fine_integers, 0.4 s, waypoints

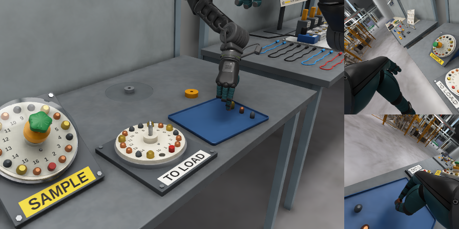R 239 -104 64, 0 0 -100, 91 42 1, 4, tips 15 32 124, 16 58 126, 6 44 67, -10 40 59. L 499 94 436, 0 0 -100, -100 0 0, 96, tips 15 12 123, 21 -106 124, 4 -106 125, -13 -107 122. Base. Camera 1038 378 507, -65 -60 -47, -68 73 1
23921,-10405,6420,16934,26442,95,386,1507,3225,12432,1575,5803,12565,647,4420,6750,-978,4048,5918,49867,9384,43564,-22214,22212,1,9600,1505,1199,12308,2110,-10566,12424,397,-10620,12530,-1255,-10689,12154,0,0,0

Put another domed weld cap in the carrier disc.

34281,-9820,7594,17322,26123,17,52,1607,3745,12323,1679,5201,12465,643,4408,6625,-981,4227,5934,49893,9410,43512,-22218,22209,-1,9600,1505,1199,12308,2110,-10566,12424,397,-10620,12530,-1255,-10689,12154,-31,-1,0
